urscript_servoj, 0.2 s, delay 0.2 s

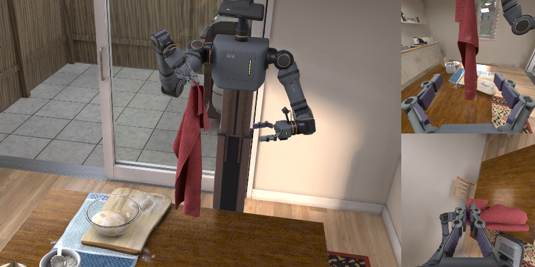R joints 67 14 85 60 -108 -148, 630 -141 756, 44 70 -57, 20 -69 -69, 4. L joints 14 26 99 103 -73 115, 543 120 517, 29 -95 -11, -96 -30 0, 106. Torso joints 934. Camera 2259 110 1376, -88 -12 -46, -15 99 4
servoj([1.1686, 0.2362, 1.4822, 1.0469, -1.8864, -2.5886]) # right
rq_move(245) # right
servoj([0.2371, 0.4495, 1.7278, 1.7975, -1.2674, 2.0037]) # left
rq_move(1) # left
set_torso([0.934])

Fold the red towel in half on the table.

servoj([1.0911, 0.2444, 1.6209, 1.1238, -1.8711, -2.6477]) # right
rq_move(255) # right
servoj([0.3876, 0.4737, 1.5650, 1.8875, -1.5094, 1.9687]) # left
rq_move(103) # left
